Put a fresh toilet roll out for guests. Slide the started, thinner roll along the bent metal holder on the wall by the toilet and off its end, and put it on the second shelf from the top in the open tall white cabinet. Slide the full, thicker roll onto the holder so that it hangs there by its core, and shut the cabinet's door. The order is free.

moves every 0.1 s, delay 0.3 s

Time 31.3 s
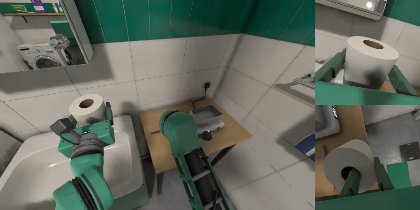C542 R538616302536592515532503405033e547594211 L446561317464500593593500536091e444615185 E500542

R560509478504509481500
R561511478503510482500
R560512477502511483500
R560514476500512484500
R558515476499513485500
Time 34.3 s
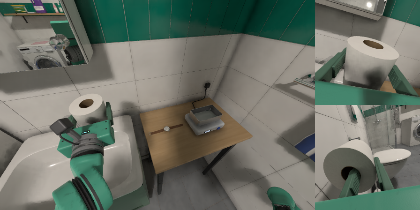C542 R673667207534499406406499466033e592621210 L446561317464500593593500536091e443615185 E500542

R505500497501500500500
hold
hold
R503500490
R507500480
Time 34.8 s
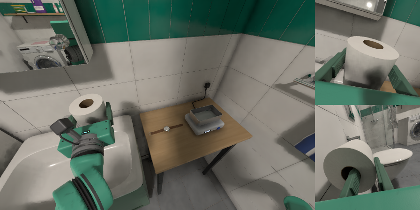C542 R682669199530500405405500470033e598620209 L446561317464500593593500536091e444615185 E500542

R509500471
R510500469
R510500469
R511500468
R511499468
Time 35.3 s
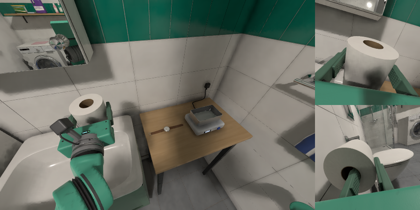C542 R684669192530501405405500470033e597622205 L446561317464500593593500536091e444615185 E500542

R511499468
R511500468
R511500469
R509500473
R507500478
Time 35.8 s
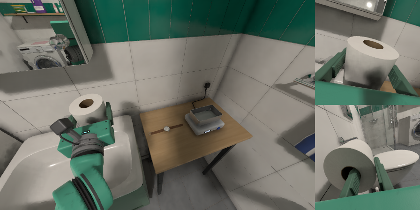C542 R689669176530501405405500470033e595625198 L446561317464500593593500536091e444615185 E500542

R504503487
R502507495
R500510500
R500509501
R500505500
